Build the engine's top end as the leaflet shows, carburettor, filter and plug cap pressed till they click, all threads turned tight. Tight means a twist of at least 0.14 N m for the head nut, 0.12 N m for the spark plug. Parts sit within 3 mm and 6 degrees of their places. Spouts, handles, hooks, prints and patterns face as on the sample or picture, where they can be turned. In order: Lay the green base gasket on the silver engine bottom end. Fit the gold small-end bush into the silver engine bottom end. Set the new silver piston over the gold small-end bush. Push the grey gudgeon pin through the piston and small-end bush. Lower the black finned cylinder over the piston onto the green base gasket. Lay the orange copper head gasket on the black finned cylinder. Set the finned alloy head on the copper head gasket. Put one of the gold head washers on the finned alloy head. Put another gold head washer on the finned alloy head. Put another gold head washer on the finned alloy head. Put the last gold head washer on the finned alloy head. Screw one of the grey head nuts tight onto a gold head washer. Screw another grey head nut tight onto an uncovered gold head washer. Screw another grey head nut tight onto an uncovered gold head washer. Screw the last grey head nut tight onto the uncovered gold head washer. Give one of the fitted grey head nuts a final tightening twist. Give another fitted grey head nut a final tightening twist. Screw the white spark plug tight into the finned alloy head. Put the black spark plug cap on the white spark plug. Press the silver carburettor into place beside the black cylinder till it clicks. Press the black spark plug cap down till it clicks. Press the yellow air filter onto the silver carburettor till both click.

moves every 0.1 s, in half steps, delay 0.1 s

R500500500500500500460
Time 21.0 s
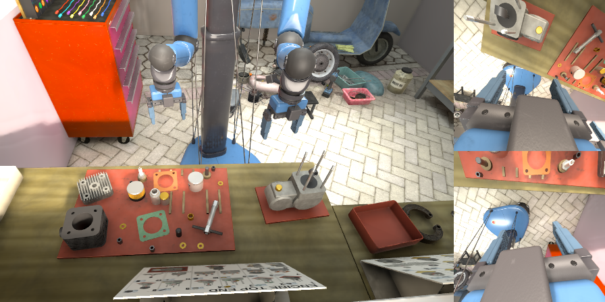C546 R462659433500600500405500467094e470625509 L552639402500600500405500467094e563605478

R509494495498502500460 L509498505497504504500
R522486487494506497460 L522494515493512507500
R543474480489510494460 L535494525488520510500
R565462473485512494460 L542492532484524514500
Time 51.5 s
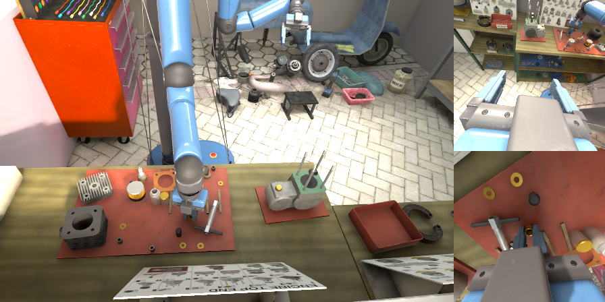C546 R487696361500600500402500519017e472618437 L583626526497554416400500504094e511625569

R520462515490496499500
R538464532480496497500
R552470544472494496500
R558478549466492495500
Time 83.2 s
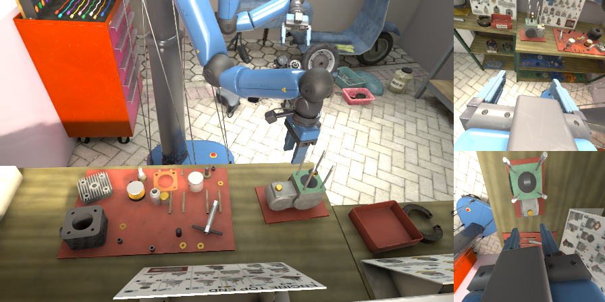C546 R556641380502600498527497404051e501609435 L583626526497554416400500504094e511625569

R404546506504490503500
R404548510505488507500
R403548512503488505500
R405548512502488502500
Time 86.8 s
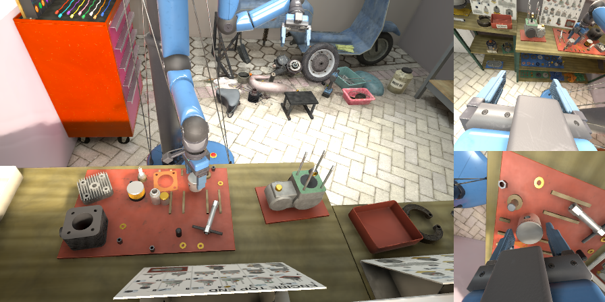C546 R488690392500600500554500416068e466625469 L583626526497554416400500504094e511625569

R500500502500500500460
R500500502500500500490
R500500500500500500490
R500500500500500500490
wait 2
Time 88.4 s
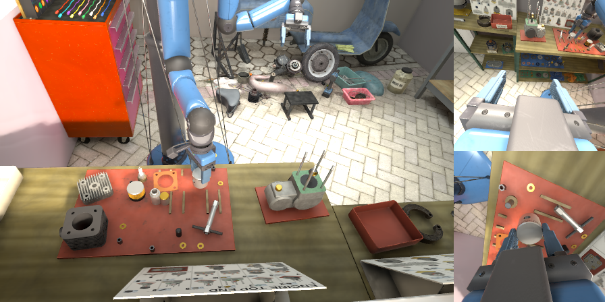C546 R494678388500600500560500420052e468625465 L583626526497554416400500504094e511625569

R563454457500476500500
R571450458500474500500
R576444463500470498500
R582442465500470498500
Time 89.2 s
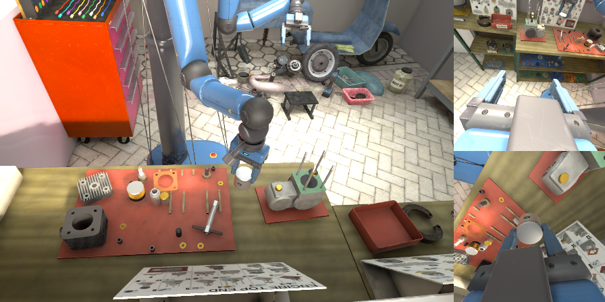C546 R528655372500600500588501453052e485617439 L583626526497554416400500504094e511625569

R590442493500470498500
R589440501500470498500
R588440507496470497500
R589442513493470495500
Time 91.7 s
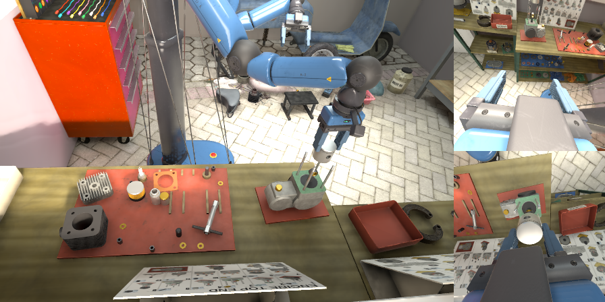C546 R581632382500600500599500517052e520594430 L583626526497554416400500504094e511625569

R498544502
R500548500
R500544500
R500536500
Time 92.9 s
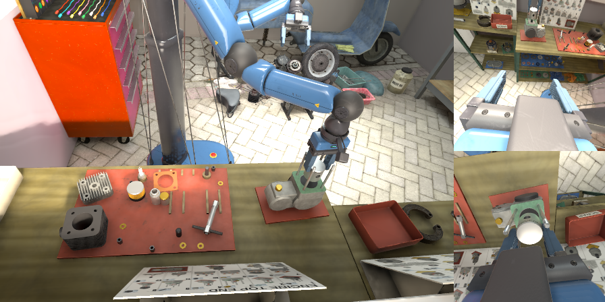C546 R581655383500600500598500518052e518597431 L583626526497554416400500504094e511625569

R498512500
R498508500
R500504500
hold
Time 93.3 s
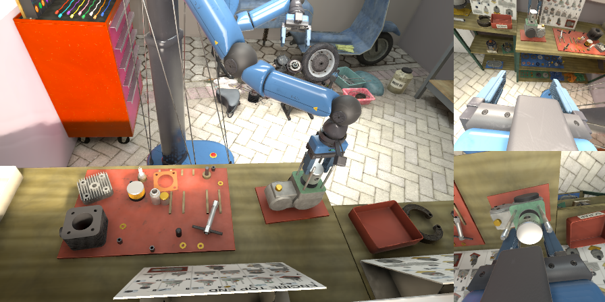C546 R581658383500600500598500518052e518597431 L583626526497554416400500504094e511625569

hold
R500500502500500500512
hold
hold
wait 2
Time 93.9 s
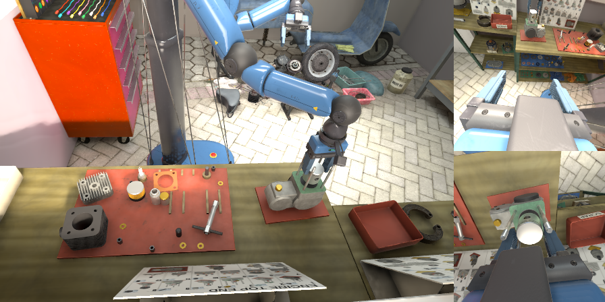C546 R581658383500600500598500518063e518597431 L583626526497554416400500504094e511625569

hold
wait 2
R500482500
R500462500
R500448500
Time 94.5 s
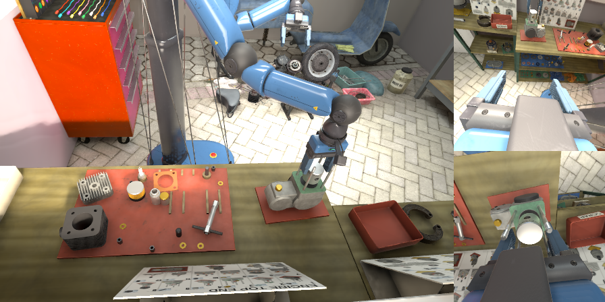C546 R581656383500600500598500518064e518597431 L583626526497554416400500504094e511625569

R496440499500502500500
R482442495500510500500
R463454491500522500461
R434472484500540500500
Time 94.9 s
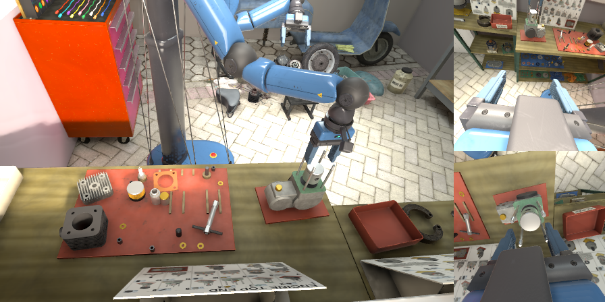C546 R580644382500600500599500514064e517597431 L583626526497554416400500504094e511625569

R410490483502556500500
R399512487502562500500
R398530493500560500500
R403542502500556500500
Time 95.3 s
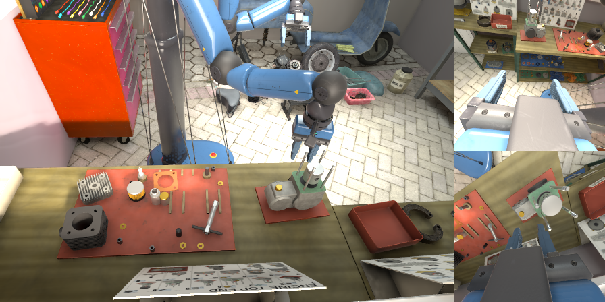C546 R562641379501600500597499476029e506605432 L583626526497554416400500504094e511625569

R408550509500554502500
R411552515502552502500
R410552521502552500500
R411550527500552500500
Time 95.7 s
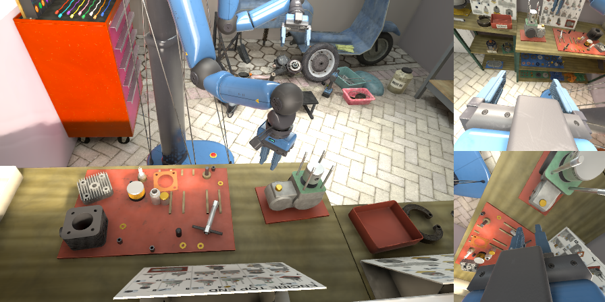C546 R541652380500600500578500438025e492615440 L583626526497554416400500504094e511625569

R413550532500552500500
R414548538500550500500
R417548544500548502500
R422546547500546502500
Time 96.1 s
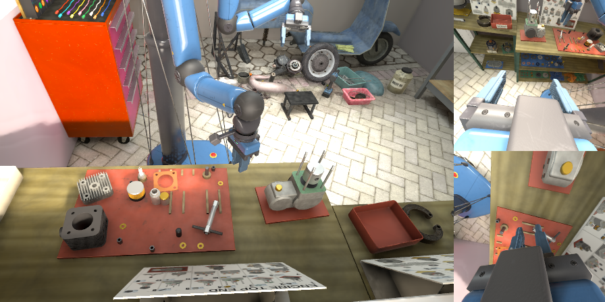C546 R521663387501600500547500412025e478622453 L583626526497554416400500504094e511625569

R428544548500544500500
R437538545500540500500
R447532543500534500500
R458528536502528500500
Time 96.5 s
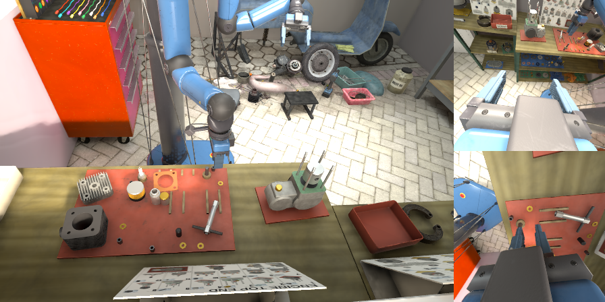C546 R505673398501600500515499401025e467625468 L583626526497554416400500504094e511625569

R470524528502522502500
R484520516500512502500
R495518505
R500512500
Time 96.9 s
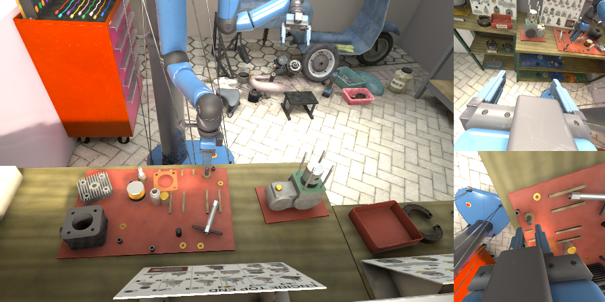C546 R498678404500600500498500400025e463625476 L583626526497554416400500504094e511625569

R500504500
hold
hold
hold
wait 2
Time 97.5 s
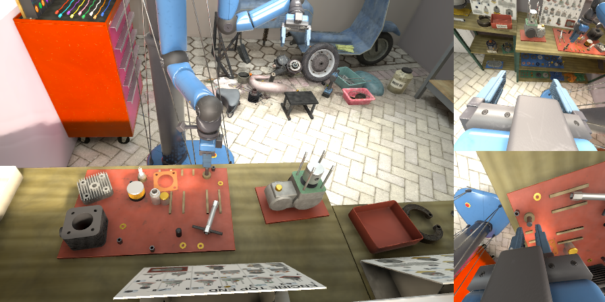C546 R498680404500600500498500400025e463625476 L583626526497554416400500504094e511625569

R500514500
R500528500
R498532500
R498528500
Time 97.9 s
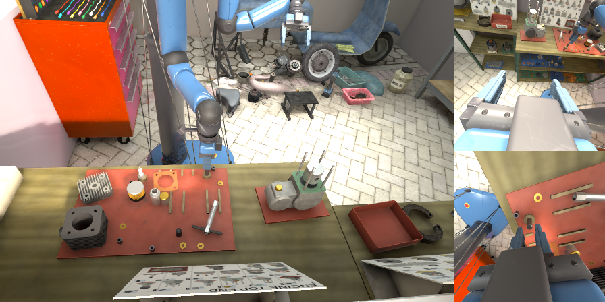C546 R498684404500600500498500400025e463625476 L583626526497554416400500504094e511625569

R500524500
R500520502
R500510500
R500502500
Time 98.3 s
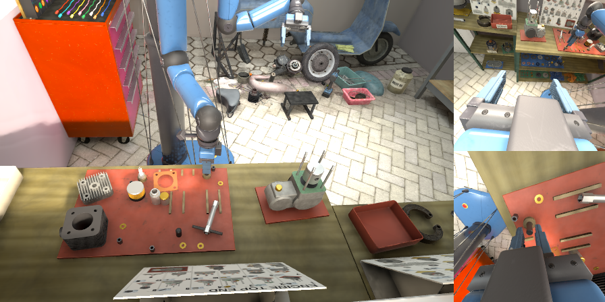C546 R497689404500600500498500400025e463625476 L583626526497554416400500504094e511625569

hold
hold
R500500500500500500475
hold
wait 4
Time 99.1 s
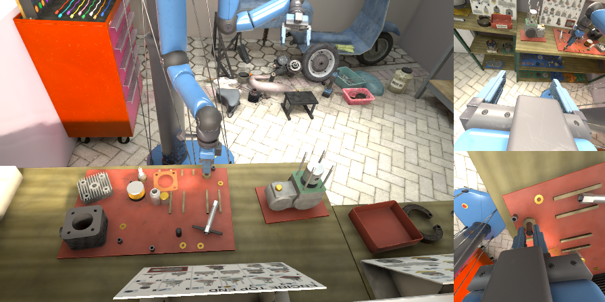C546 R498689404500600500498500400013e463625476 L583626526497554416400500504094e511625569

hold
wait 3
R500480502
R502460500
R513448496492508497500
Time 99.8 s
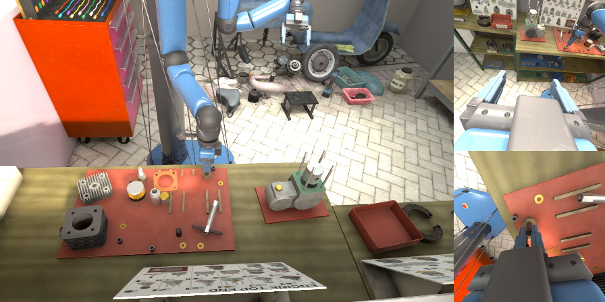C546 R498688404500600500498500400012e463625477 L583626526497554416400500504094e511625569

R525444492480518495500
R548452489467530491500
R569462486454540483500
R577466485449544478500
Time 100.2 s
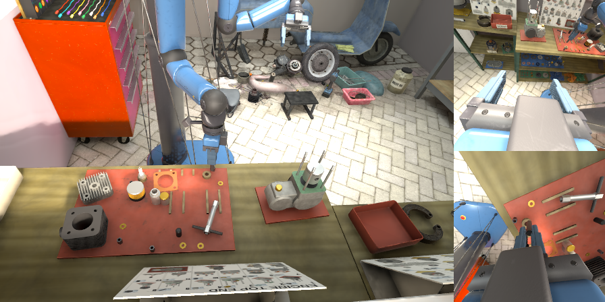C546 R504676403503599485484486402012e461625479 L583626526497554416400500504094e511625569

R581464485449544472500
R587462488450542466500
R588462493453540463500
R594462495453536461500
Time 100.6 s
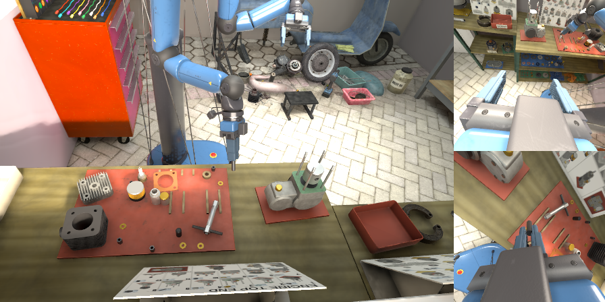C546 R522668400509584446449458425012e454624481 L583626526497554416400500504094e511625569

R597460500454532457500
R598458506452528453500
R599458512455526451500
R600458519457520449500
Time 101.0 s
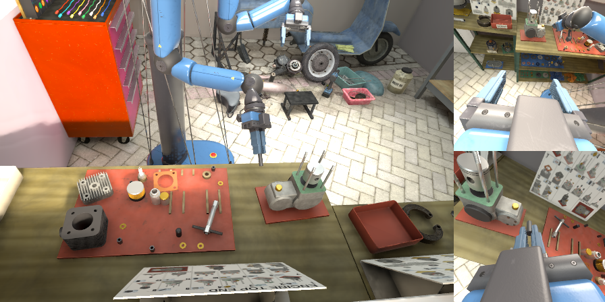C546 R543660400515555418419459458012e459625474 L583626526497554416400500504094e511625569

R596458520459516452500
R586464521464510456500
R574470521469506461500
R558474521476504468500
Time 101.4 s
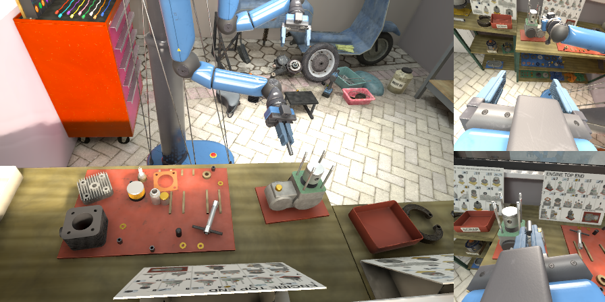C546 R564651404517520404404481479012e476625471 L583626526497554416400500504094e511625569

R546478519481502475500
R532486513488500482500
R521490509492498489500
hold
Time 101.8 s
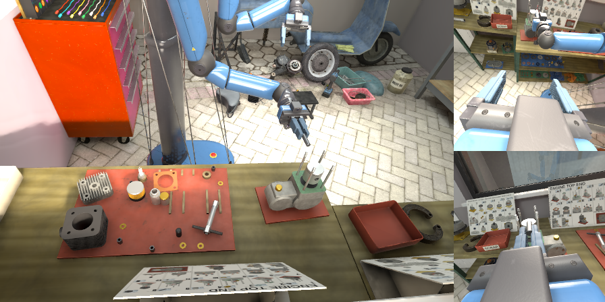C546 R575646409518502402402498482012e488622471 L583626526497554416400500504094e511625569

hold
hold
R500500500
L500500500
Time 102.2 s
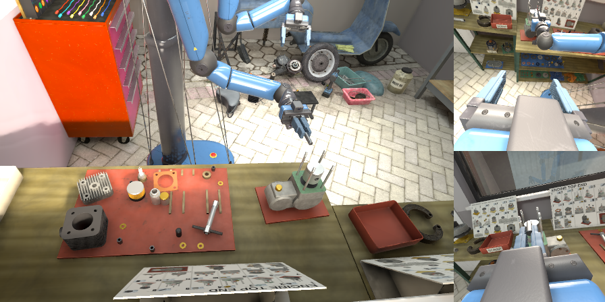C546 R576646409518500402402500482012e489622471 L583626526497554416400500504094e511625569

R500508500e502510500 L500510500e500510500
R500526500e502526500 L500526500e500526500
R500540500e502538500 L500540500e498538500
R500546500e504540501 L500546500e498540500
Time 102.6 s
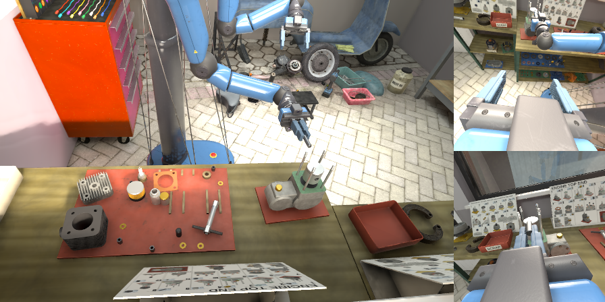C546 R577650409518500402402500482012e490625471 L583630526497554416400500504094e511628569

R500546500e504538501 L500546500e496540499
R500540500e502538500 L500540500e498540500
R500526500e496540499 L500526500e504540501
R498510500e496526499 L500510500e506524501
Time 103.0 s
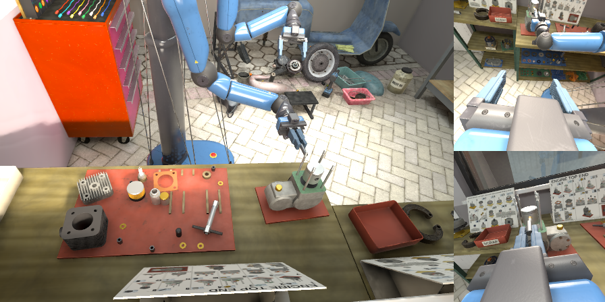C546 R577660409518500402402500482012e490633471 L583640526497554416400500504094e511637569

R498500500
hold
hold
hold
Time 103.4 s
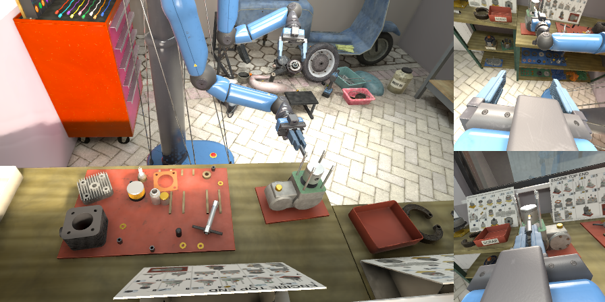C546 R577660409518500402402500482012e489637471 L583641526497554416400500504094e511640569

R502500486
R506500473
R506500471
R503500476
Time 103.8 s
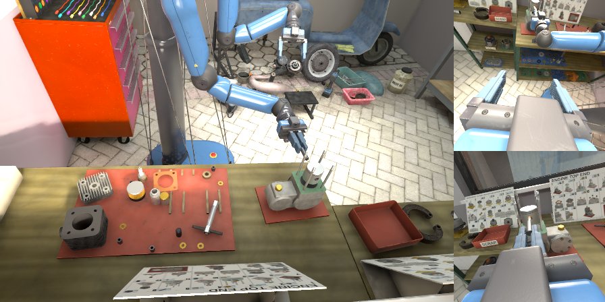C546 R577660405518500402402500482012e490636470 L583641526497554416400500504094e511640569

hold
hold
hold
hold
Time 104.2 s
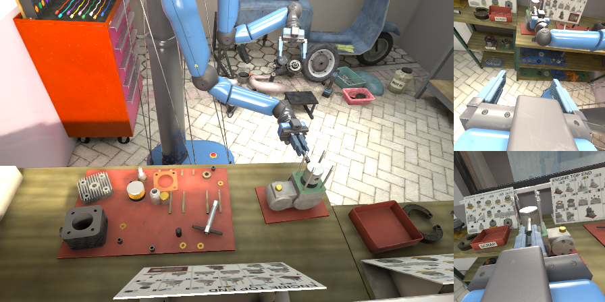C546 R578660403518500402402500482012e491636469 L583641526497554416400500504094e511640569

hold
hold
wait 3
R501498490
R503498480500502500500
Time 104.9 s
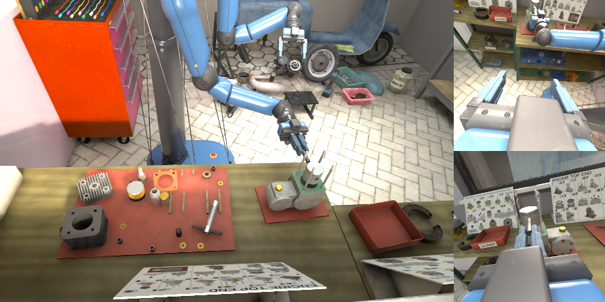C546 R578660403518500402402500482012e491636469 L583641526497554416400500504094e511640569

R501500482
R502500486
R504498488
R501498490
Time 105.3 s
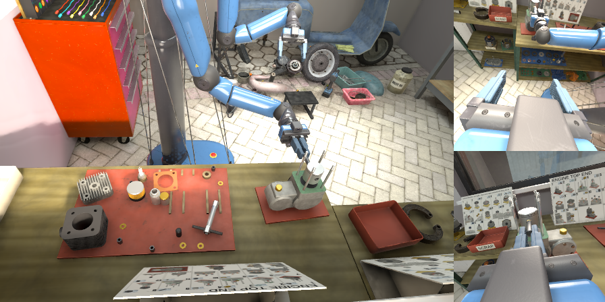C546 R578661399517500402402500483012e493636468 L583641526497554416400500504094e511640569

R499500490
R501500490
hold
hold
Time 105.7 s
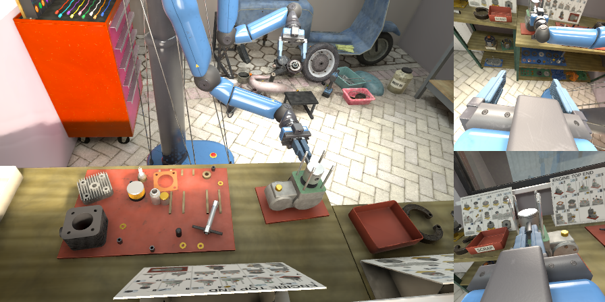C546 R579660397517500402402500483012e493635467 L583641526497554416400500504094e511640569

hold
R501498494
R502498486
R502500484
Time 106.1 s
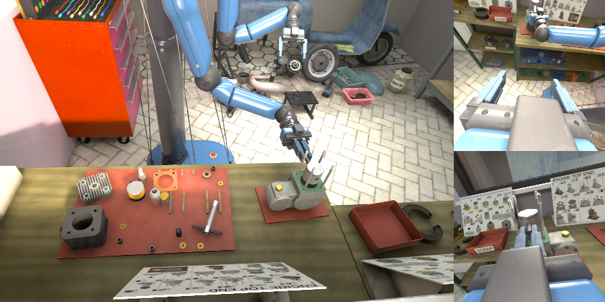C546 R579660396517500402402500483012e494635467 L583641526497554416400500504094e511640569

R502500486
R502498486
R502498484
R502498484
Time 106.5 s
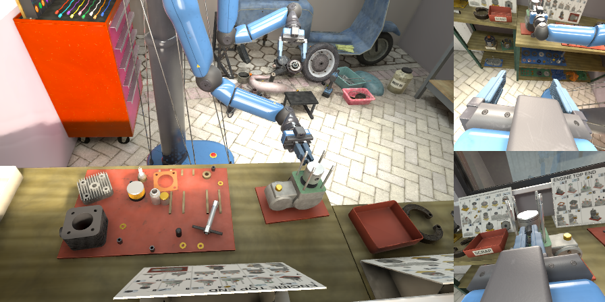C546 R579660392518500402402500482012e495635466 L583641526497554416400500504094e511640569

R502500484
hold
hold
hold
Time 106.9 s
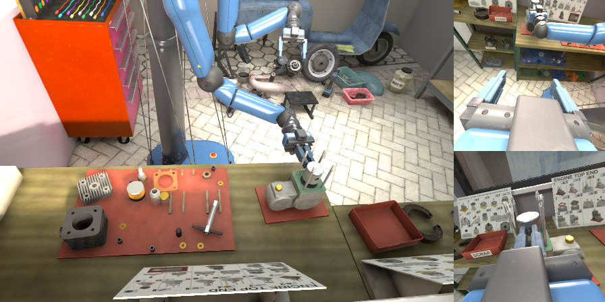C546 R580661390517500402402500483012e496634465 L583641526497554416400500504094e511640569

R500498500
hold
R500498500
hold
hold
R500498500500500500510
R500498500500500500507
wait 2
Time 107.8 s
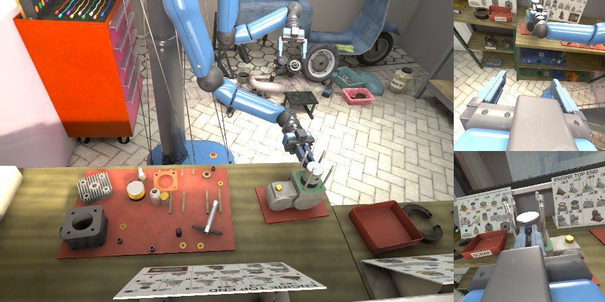C546 R580660390517500402402500483015e496634465 L583641526497554416400500504094e511640569

R499500508
R495500518
R495502521508500501500
R496510516520500503500
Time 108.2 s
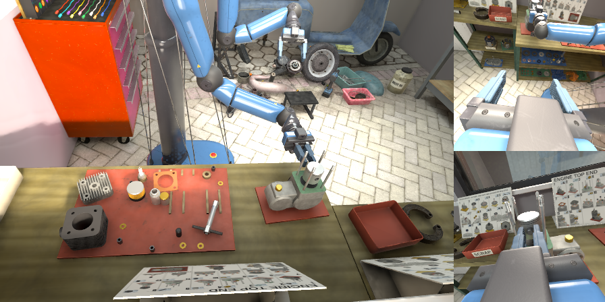C546 R580660392518500402402500482019e495635465 L583641526497554416400500504094e511640569

R499514510528500504500
R499514508530500504500
R499510506524500503500
hold
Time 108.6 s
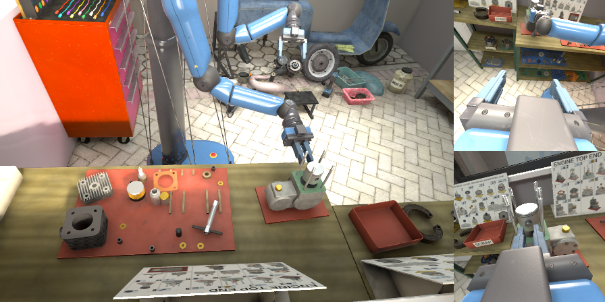C546 R579663394517519403402500482019e492636467 L583641526497554416400500504094e511640569

hold
hold
R500500500500500500481
hold
hold
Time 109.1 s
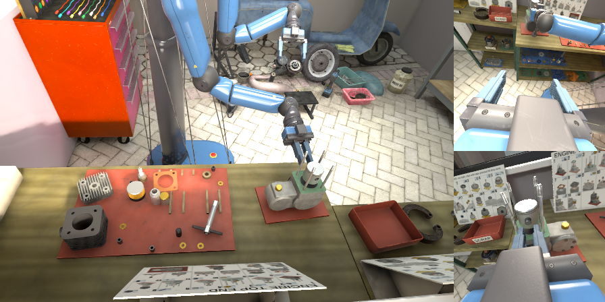C546 R579664395517524404402500483019e492636467 L583641526497554416400500504094e511640569

hold
hold
hold
R501498496
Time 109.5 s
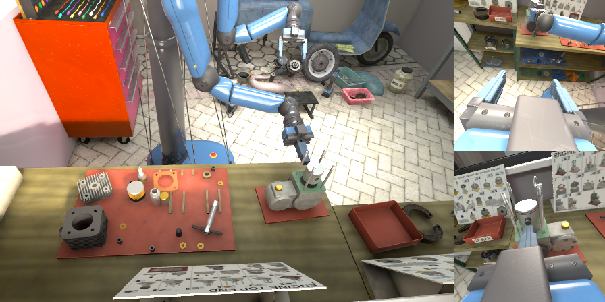C546 R579664395517524404402500483000e492636467 L583641526497554416400500504094e511640569

R501498490
R502500486
R502500486
R502500488
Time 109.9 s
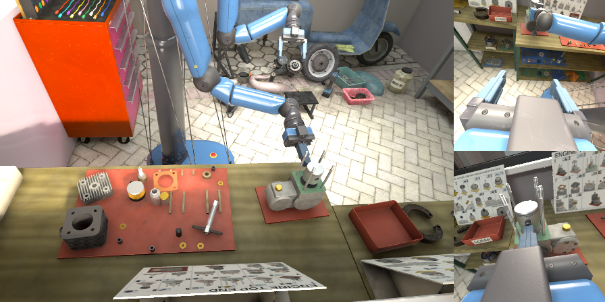C546 R579664392517524404402500483000e493636466 L583641526497554416400500504094e511640569

R502500488
R502500488
R502498488
R501498492
